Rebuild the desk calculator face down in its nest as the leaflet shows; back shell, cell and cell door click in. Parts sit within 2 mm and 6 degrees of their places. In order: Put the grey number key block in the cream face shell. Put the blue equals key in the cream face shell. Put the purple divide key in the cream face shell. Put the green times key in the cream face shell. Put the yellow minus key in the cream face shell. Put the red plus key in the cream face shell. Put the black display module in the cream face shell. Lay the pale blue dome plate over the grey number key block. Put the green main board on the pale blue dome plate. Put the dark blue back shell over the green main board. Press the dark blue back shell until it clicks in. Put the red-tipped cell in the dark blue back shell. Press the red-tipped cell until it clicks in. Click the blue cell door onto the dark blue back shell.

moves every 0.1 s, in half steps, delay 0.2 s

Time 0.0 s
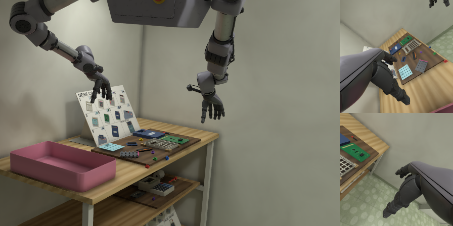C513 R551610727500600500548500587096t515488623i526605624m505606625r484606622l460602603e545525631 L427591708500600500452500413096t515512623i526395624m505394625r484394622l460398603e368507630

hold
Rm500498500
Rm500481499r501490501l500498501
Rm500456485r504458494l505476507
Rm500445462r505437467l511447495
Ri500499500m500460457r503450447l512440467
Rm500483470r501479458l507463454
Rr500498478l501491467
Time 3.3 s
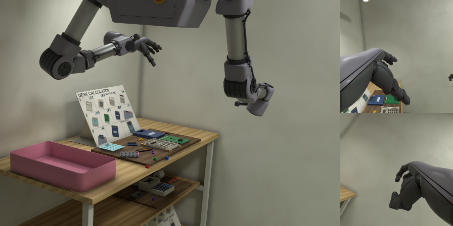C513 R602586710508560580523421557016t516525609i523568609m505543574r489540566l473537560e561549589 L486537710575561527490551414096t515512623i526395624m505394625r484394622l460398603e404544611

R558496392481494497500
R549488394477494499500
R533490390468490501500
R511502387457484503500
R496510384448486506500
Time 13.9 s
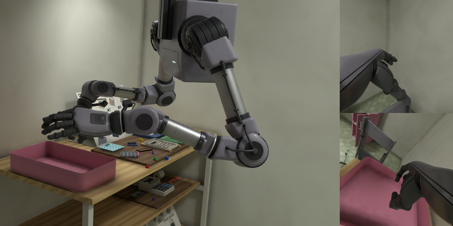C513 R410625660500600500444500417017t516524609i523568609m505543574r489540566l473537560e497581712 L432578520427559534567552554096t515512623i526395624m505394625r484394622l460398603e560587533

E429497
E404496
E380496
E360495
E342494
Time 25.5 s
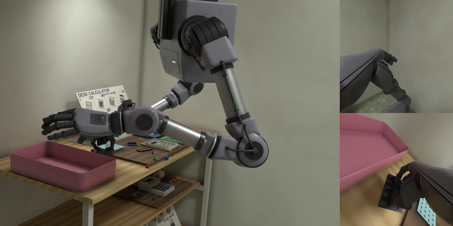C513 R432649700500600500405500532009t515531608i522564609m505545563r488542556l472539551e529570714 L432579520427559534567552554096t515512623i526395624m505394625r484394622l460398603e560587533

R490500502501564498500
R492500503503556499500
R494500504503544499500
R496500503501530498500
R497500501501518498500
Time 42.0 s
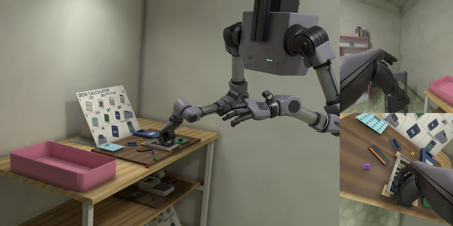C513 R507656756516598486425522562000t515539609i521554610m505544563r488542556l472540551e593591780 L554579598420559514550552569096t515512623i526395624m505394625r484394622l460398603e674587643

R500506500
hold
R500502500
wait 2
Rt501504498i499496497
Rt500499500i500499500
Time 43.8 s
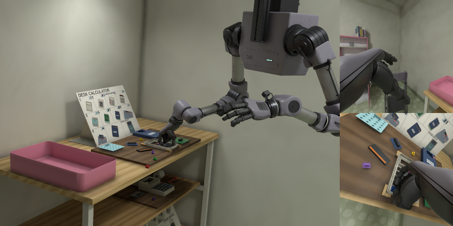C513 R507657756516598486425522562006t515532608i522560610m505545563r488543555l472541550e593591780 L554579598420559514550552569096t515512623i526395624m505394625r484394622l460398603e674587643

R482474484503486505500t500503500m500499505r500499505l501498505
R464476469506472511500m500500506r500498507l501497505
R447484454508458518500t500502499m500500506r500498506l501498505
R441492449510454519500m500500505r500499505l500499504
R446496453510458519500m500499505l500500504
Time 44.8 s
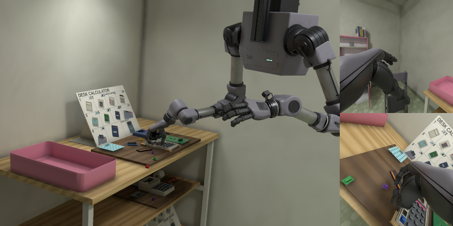C513 R490651743501600500403501524004t515533608i522560610m505544574r489540565l473537560e588594769 L554579598420559514550552569096t515512623i526395624m505394625r484394622l460398603e674587643

hold
hold
R498506496
R498514490
R495524485
R492530482
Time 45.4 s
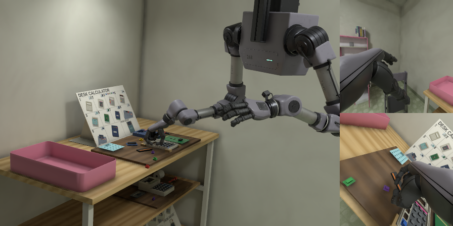C513 R489652742500600500403500523004t515533608i522560610m505544574r489540566l473537560e588595768 L554579598420559514550552569096t515512623i526395624m505394625r484394622l460398603e674587643

R495528488
R498522496
R500512500
R500504500
hold
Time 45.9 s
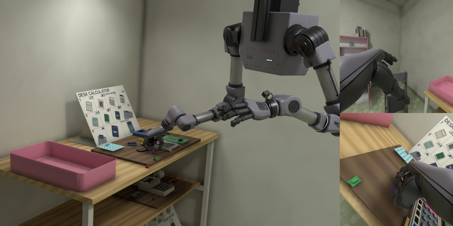C513 R488659739500600500403500523004t515533608i522560610m505544574r489540566l473537560e587596764 L554579598420559514550552569096t515512623i526395624m505394625r484394622l460398603e674587643

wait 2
Rt500502500i500498500
Rt500505500i499495500
hold
Rt500504500i499495500
Rt500503500i499495500
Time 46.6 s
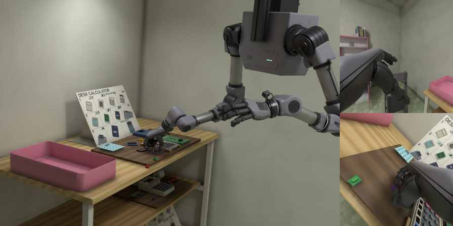C513 R488659739500600500403500523000t515536608i522556610m505544574r489540566l473537560e587596764 L554579598420559514550552569096t515512623i526395624m505394625r484394622l460398603e674587643

Rt500499499i500499499
Rt501502498i500497497m500500499r500500499l500500499
Rt501503498i500497497m500500497r500500497l500500498
R500500500t501504498i500496498l500500497
R500494500t501505498m500500497r500500497
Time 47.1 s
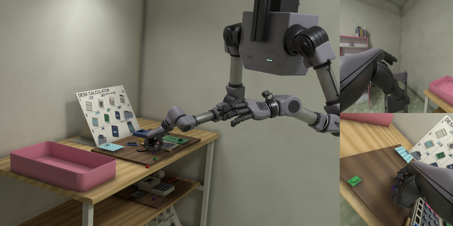C513 R488659739500600500403500523000t515537608i521553609m505544573r489540565l473537559e587596764 L554579598420559514550552569096t515512623i526395624m505394625r484394622l460398603e674587643

R500484500t501506498i500495498m500500497r500500497l500500498
R500470503500502500500i500494497m500500497l500500498
R502460510500506500500t501507497i499493496m500500497r500500497l500500498
R504466538499518502500
R509478569497534500500t501508496m500500497r500501497l500501498
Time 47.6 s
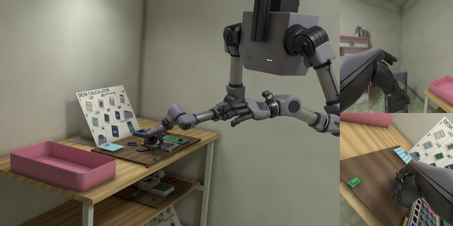C513 R488653740500600500403500525000t515538608i521553610m505544568r489540560l473537555e587595765 L554579598420559514550552569096t515512623i526395624m505394625r484394622l460398603e674587643

R512490590497542500500
R512496593497546500500m500500497r500501498l500501498
R510504580497540500500
R509510563499532502500
R505516536500518500500m500501499r500501499l500501499
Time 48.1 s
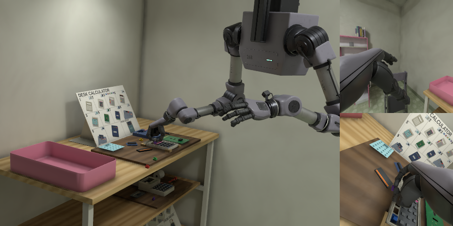C513 R491651760499600497417501556000t515538608i521553610m505544564r488542557l473539552e587591781 L554579598420559514550552569096t515512623i526395624m505394625r484394622l460398603e674587643

R503518515500508500500
R499514502
R498510499
R501508498
hold
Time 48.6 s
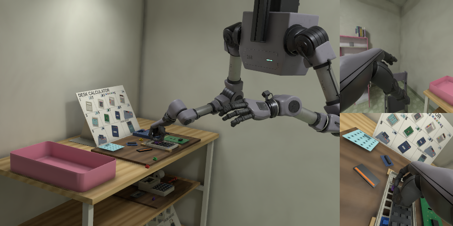C513 R492654765498600496423501563000t515538608i521553610m505545563r488542556l472540551e586590783 L554579598420559514550552569096t515512623i526395624m505394625r484394622l460398603e674587643

hold
hold
R497502500500504500500
R496504499500506500500
R496506499
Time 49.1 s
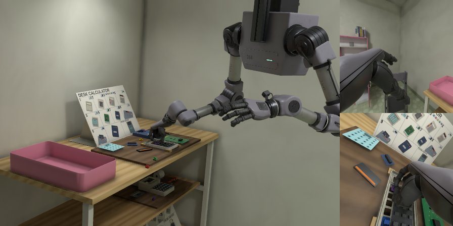C513 R492655765498600496423501564000t515538608i521553610m505545563r488542556l472540551e586590783 L554579598420559514550552569096t515512623i526395624m505394625r484394622l460398603e674587643

R500506500500502500500
R502506501
R500504500
R500504500
R500506500
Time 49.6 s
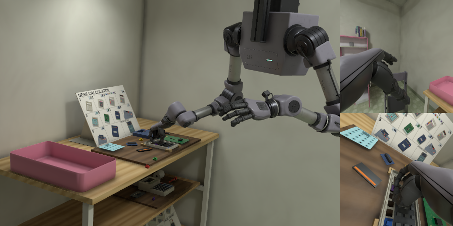C513 R491656765498600496425501566000t515538608i521553610m505545563r488542556l472540551e586591781 L554579598420559514550552569096t515512623i526395624m505394625r484394622l460398603e674587643

R500506500
hold
hold
hold
hold
Rt501505498i500495498
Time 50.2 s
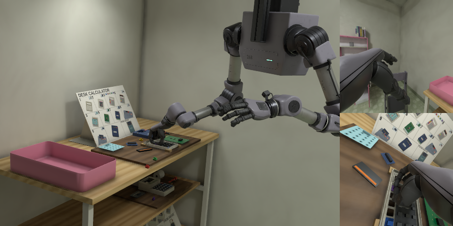C513 R491657765498600496424501566000t515538608i521553610m505545563r488542556l472540551e586591781 L554579598420559514550552569096t515512623i526395624m505394625r484394622l460398603e674587643

Rt500501500i500499500
Rt500499500i500501500
hold
Rt500498500i500502500
Rt500496500i500505500m500499505r500499504l500499503
Ri500506500r500499505l500499504
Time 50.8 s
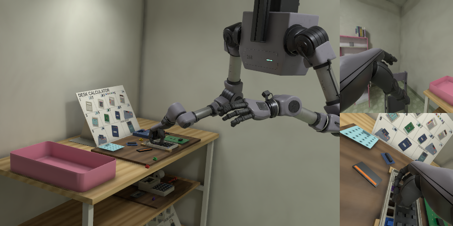C513 R491657765498600496424501566000t515537608i521554610m505545563r488542556l472540551e586591781 L554579598420559514550552569096t515512623i526395624m505394625r484394622l460398603e674587643

Ri500506500m500499505r500499504
Rm500500502
Ri500503500
R500498500
R500488500i500500501
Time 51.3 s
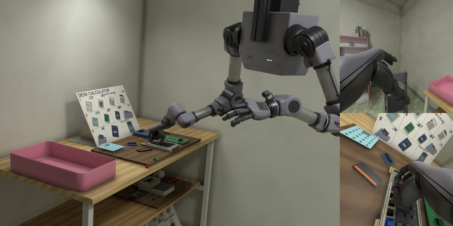C513 R491657765498600496424501566004t515533608i522561610m505543569r488541561l473539555e586591781 L554579598420559514550552569096t515512623i526395624m505394625r484394622l460398603e674587643

R500478494500494500500i500498500m500500502r500499502l500499502
R497474479500478500500m500500504r500499504l500499503
R497480461501460498500m500500504r500499504l500499503
R497488445503444500500m500500503r500500503l500500502
R497494434502434501500
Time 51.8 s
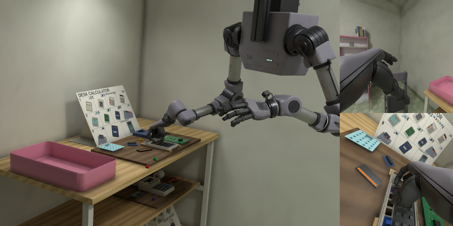C513 R491653762498600496418501557004t515533608i522560610m505543572r489540564l473538558e587591782 L554579598420559514550552569096t515512623i526395624m505394625r484394622l460398603e674587643

R496498431500428500500m500500501l500500501
R495498429500428500500
R493498428500428500500
R495498429500430500500
R496498431500430500500
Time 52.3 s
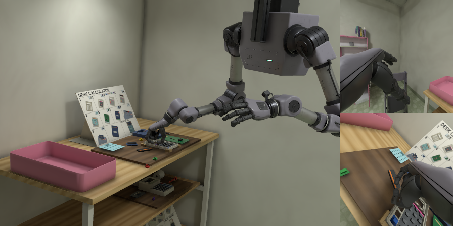C513 R490652745500600498400500500004t515533608i522560610m505543574r489540566l473537559e588592779 L554579598420559514550552569096t515512623i526395624m505394625r484394622l460398603e674587643

R495498429499430502500
R495498429500428500500
R495498432500432500500
R497498439500440500500
R498498451500450500500
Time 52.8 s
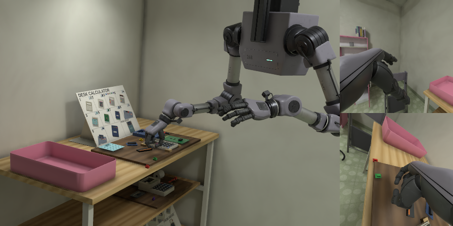C513 R489651726500600500420500440004t515533608i522560610m505543574r489540566l473537560e580594773 L554579598420559514550552569096t515512623i526395624m505394625r484394622l460398603e674587643

R498498466498464499500
R499500480498478499500
hold
R501502498
hold
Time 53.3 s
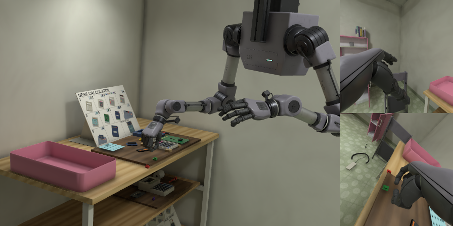C513 R488651717500600500445500417004t515533608i522560610m505543574r489540566l473537560e574595770 L554579598420559514550552569096t515512623i526395624m505394625r484394622l460398603e674587643

hold
R504506495
R508514491
R513524488500502500500
R513530488
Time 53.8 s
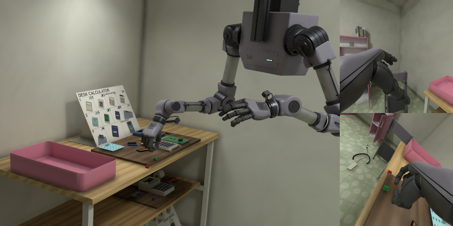C513 R489652716500600500445500417004t515533608i522560610m505543574r489540566l473537560e575595769 L554579598420559514550552569096t515512623i526395624m505394625r484394622l460398603e674587643

R509528492500502500500
R504520498
R500512500
hold
hold
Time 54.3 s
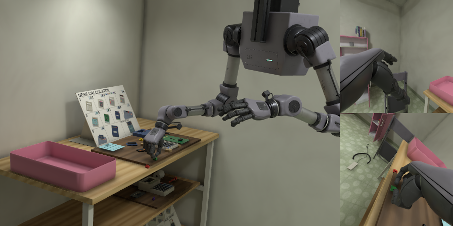C513 R491658714500600500444500417004t515533608i522560610m505543574r489540566l473537560e577596765 L554579598420559514550552569096t515512623i526395624m505394625r484394622l460398603e674587643

hold
Rt501501500i500498500
Rt501505500i500495500
Rt500505500
Rt500504500i500495500
Rt500503500i500495500
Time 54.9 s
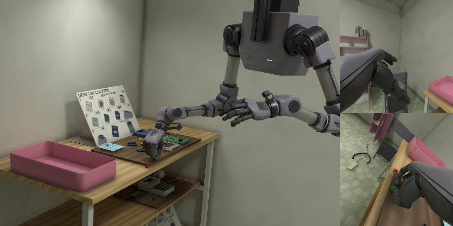C513 R491659714500600500444500417000t516537608i522556610m505543574r489540566l473537560e577596765 L554579598420559514550552569096t515512623i526395624m505394625r484394622l460398603e674587643

Rt500503500i500497500
Rt500501498i500498498
Rt501503497i500497497m500500498r500500498l500500498
Rm500500497r500500497
R500492500t501505498i500495498m500500497l500500497
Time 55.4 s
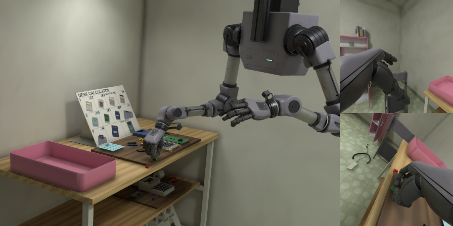C513 R491659714500600500444500417000t515538608i521553609m505543573r489540565l473537559e577596765 L554579598420559514550552569096t515512623i526395624m505394625r484394622l460398603e674587643

R500482500t501506498i499494497m500500497r500500497
R500466506500506500500t501507498m500500497r500500497l500500498
R501456514500514500500t501508497i499493496m500500497l500500498
R502466534498532499500m500500497r500501497l500500498
R504482554498550499500
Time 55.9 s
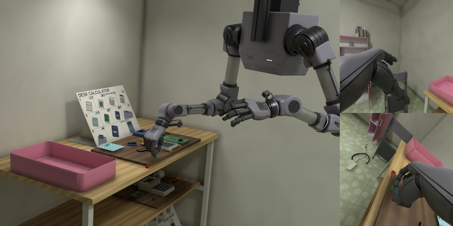C513 R491652715500600500440500420000t515538609i521553610m505544568r489540560l473538555e578596767 L554579598420559514550552569096t515512623i526395624m505394625r484394622l460398603e674587643

R507494565498562499500t502508496m500500497r500501497l500501498
R507498565498566499500
R506502566500568500500
R505502565500566500500i499492495m500501498r500501499l500501498
R506502566500566500500
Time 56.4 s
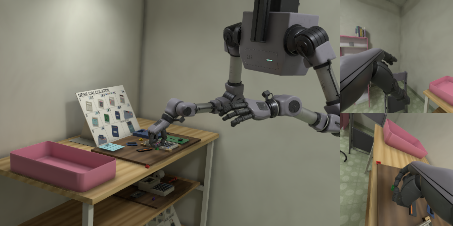C513 R493650731501600498408500462000t515538609i521553610m505544565r488542557l473538553e588593775 L554579598420559514550552569096t515512623i526395624m505394625r484394622l460398603e674587643

R506500569500566500500
R508502568500566500500
R506502566500566500500
R506502566500566500500
R506502566500566500500
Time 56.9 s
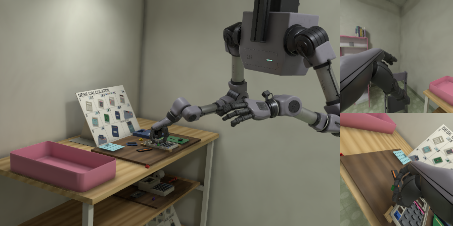C513 R495650750500600496403501526000t515538609i521553610m505545563r488542556l472539551e592591779 L554579598420559514550552569096t515512623i526395624m505394625r484394622l460398603e674587643

R504506559500558500500
R505510549500548500500
R504516530501530498500
R501520514501514498500
R500516503
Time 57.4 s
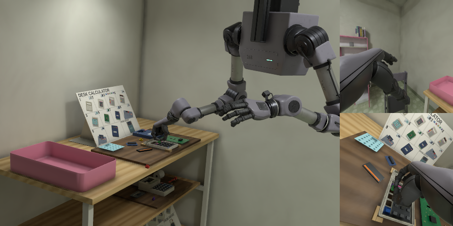C513 R496652762498600496421501562000t515538609i521553610m505545563r488542556l472539551e590590782 L554579598420559514550552569096t515512623i526395624m505394625r484394622l460398603e674587643

R500510500502502501500
R500506500
R500504500
R500502500
hold
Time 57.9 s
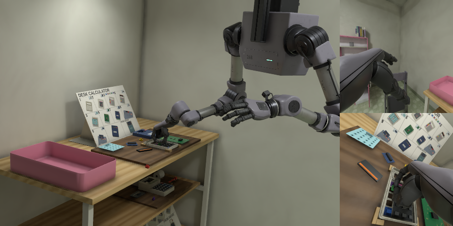C513 R495655763498600497423500564000t515538609i521553610m505545563r488542556l472539551e590591781 L554579598420559514550552569096t515512623i526395624m505394625r484394622l460398603e674587643

hold
hold
R500502500498498499500
R500504500498496499500
R499506502
R500506500
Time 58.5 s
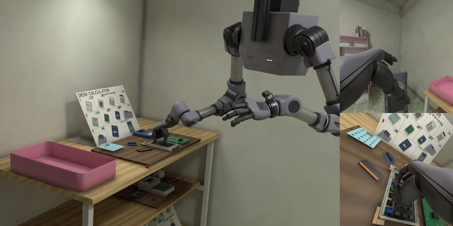C513 R496655763498600496422501563000t515538609i521553610m505545563r488542556l472539551e590591781 L554579598420559514550552569096t515512623i526395624m505394625r484394622l460398603e674587643

R498506499
R498506499
R500508500
R500506500
R500506500
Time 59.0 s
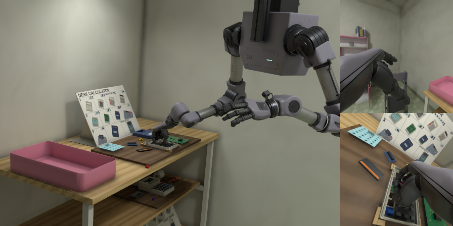C513 R495657762498600496422501562000t515538609i521553610m505545563r488542556l472539551e590591780 L554579598420559514550552569096t515512623i526395624m505394625r484394622l460398603e674587643

hold
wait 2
Rt502507496l500501500
Rt501503498i500497498
Rt500499500i500501500l500499500
Rl500499500
